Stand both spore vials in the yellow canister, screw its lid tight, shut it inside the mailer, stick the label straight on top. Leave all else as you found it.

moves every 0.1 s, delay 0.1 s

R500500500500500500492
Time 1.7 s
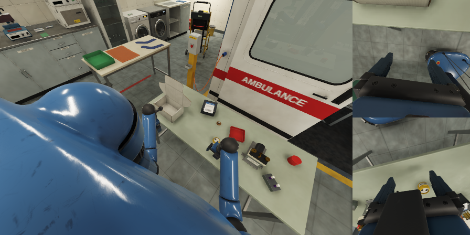C553 R561686314500599516427489568094e552651228 L461686368501599516566511426094e466654283

R507499496500509502500
R517498490501524504484
R525498485502536507500
R527498483502544509477
R527498484502548509500
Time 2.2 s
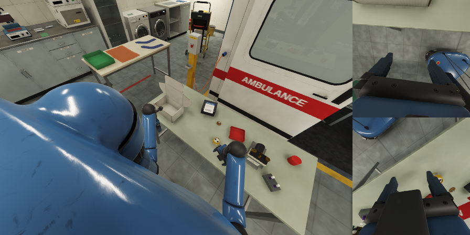C553 R570685309498598518462483591073e554652225 L461686368501599516566511426094e466654283

R525498485502549510493
R524498486502549510500
R523498486502549511495
R522497486502549511500
R522497486502549511494
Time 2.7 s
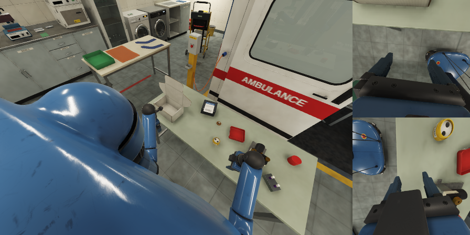C553 R583684301498597524555481582059e555653218 L461686368501599516566511426094e466654283

R522497486503549512500
R521497486503548513494
R521497486503548513500
R522496486503548513495
R522495486503548514500
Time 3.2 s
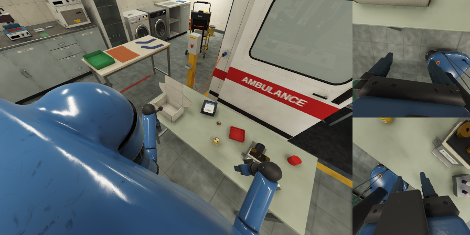C553 R595683293500595530600499503042e555654212 L461686368501599516566511426094e466654283

R522495486503548515495
R522495485504548515500
R522495485504548515495
R523495485504547515500
R523494485505547515500
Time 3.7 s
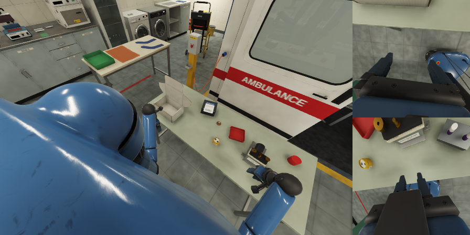C553 R608680285503593536559527424032e555654210 L461686368501599516566511426094e466654283

R523494484506547516500
R523495484506547517500
R524495484506547517500
R524494484507547517500
R524495484507546517500
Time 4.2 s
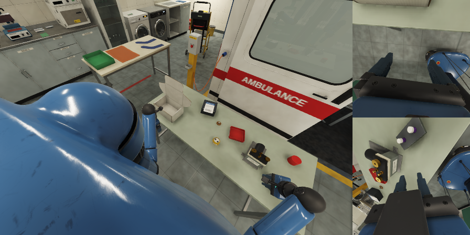C553 R621677276509591541467542415032e556654209 L461686368501599516566511426094e466654283

R524496484508546518500
R524497485509546518500
R524498486509546518500
R524501489510545518500
R523504492511545518500
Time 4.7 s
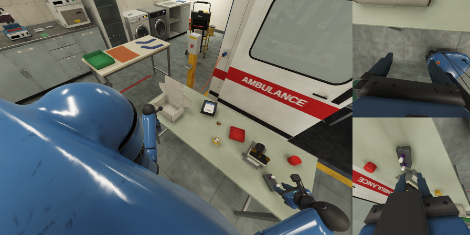C553 R635675268516588545405526482032e558654208 L461686368501599516566511426094e466654283

R519509497510541517500
R515514502508533514500
R509511503505521509500
R503505502502509504500
hold
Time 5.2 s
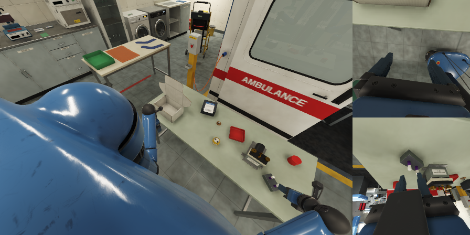C553 R643680267522586547409500542032e560653209 L461686368501599516566511426094e466654283

hold
hold
hold
R502510503500500500497
R505521506500500500494
R506526507
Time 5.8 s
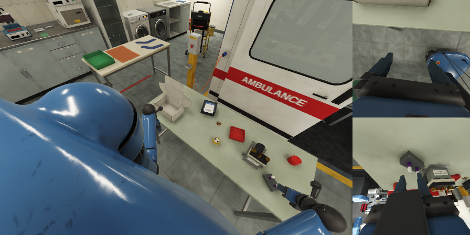C553 R644684268522586547410500543032e560653209 L461686368501599516566511426094e467654283

R506525507
R505519506
R503513505
R501507503
hold
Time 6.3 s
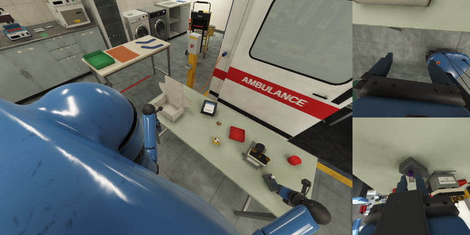C553 R646695272522586547409500542026e562653210 L461686368501599516566511426094e466654283

R500499500
R500499500500500500484
hold
hold
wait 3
R500489500
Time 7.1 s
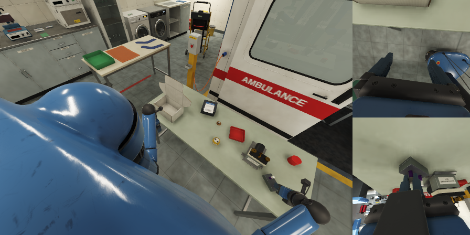C553 R646695272522586547409500542012e562653210 L461686368501599516566511426094e466654283

R499478501
R494478505
R486485510500499500500
R473489521500494500500
R461491531500489500500
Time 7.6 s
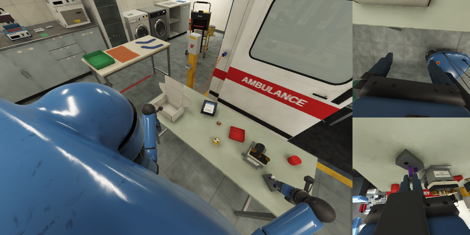C553 R643686274522586547409500542012e561653210 L461686368501599516566511426094e466654283

R456493537501484500500
R455496539501479500500
R455497539500477500500
R456498540500477500500
R457500541500477501500
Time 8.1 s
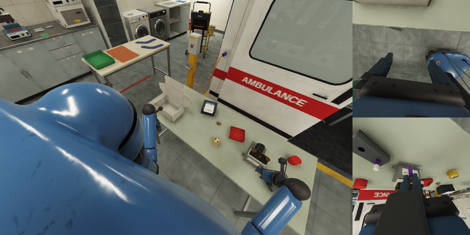C553 R620683294506586551401501511012e559653212 L461686368501599516566511426094e467654283

R458500542500477501500
R459500543501479500500
R460500543501482500500
R461500543500488501500
R463499544500494501500
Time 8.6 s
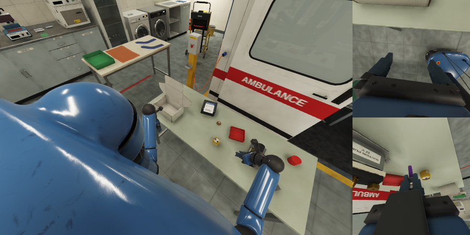C553 R596683317486586549404501471012e562651223 L461686368501599516566511426094e466654283

R465498544
R467498541
R474498532501500500500
R482498522
R491498511
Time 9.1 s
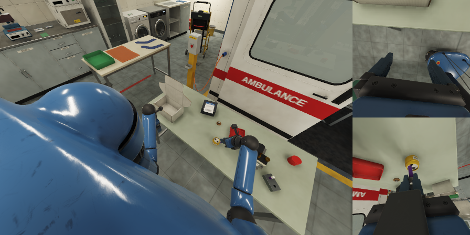C553 R578683339483586548406500466012e562647237 L461686368501599516566511426094e467654283

hold
R500500500
hold
hold
hold
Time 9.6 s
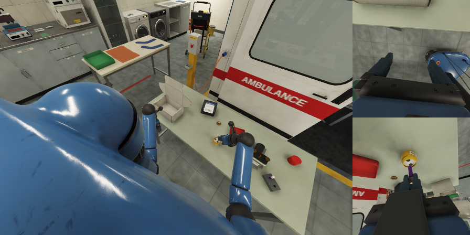C553 R576682342483585549406500466012e561647239 L461686368501599516566511426094e466654283

hold
R497504506
R495508512
R495509513
R496508509
R497508505
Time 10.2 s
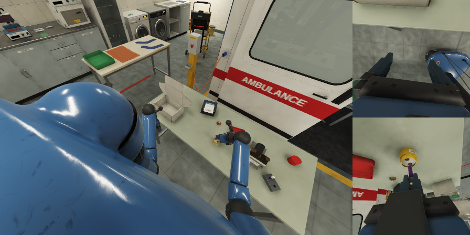C553 R574686347483585549406500466012e561645242 L461686368501599516566511426094e466654283

R499507502
R500506500
R500505500
R500503500
R500501500
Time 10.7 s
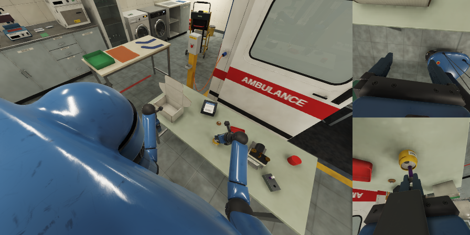C553 R573689348483585549406500466012e561645243 L461686368501599516566511426094e466654283

hold
hold
R500505499
R500510499
R500511500
R500509500500500500512
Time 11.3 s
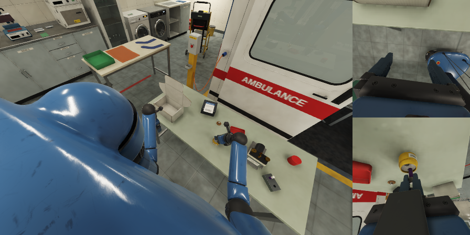C553 R573692347482585549406500466012e561645242 L461686368501599516566511426094e466654283

R500505500
hold
hold
hold
hold
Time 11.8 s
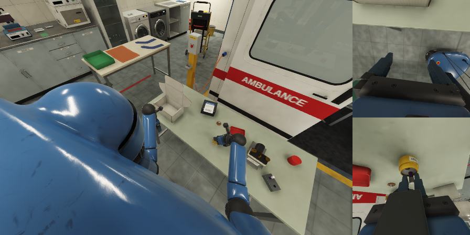C553 R573695348482585549406500466024e561645242 L461686368501599516566511426094e466654283

R500498499
R501490497
R502482494
R505484490
R509490485500500500503
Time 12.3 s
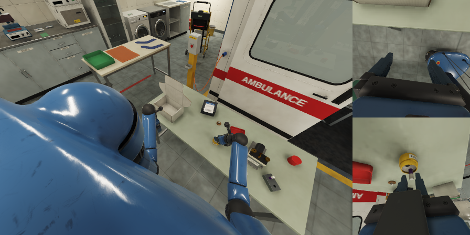C553 R574690346483585549406500466024e561646241 L461686368501599516566511426094e466654283

R518494474500503500500
R527496463500506500504
R532498457500511500500
R535500454500516500506 L500499499
R536501454500519500500
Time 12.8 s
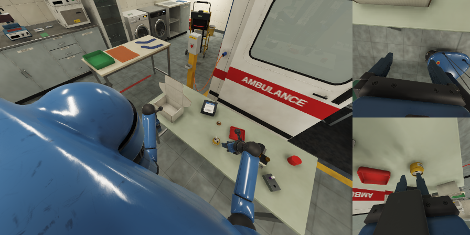C553 R585687330487585551403500476028e560650228 L461686368501599516566511426094e466654283

R538501455500521500500
R540501456499523500500
R542501457499524500500
R544500459500523500500
R545499460500521500503
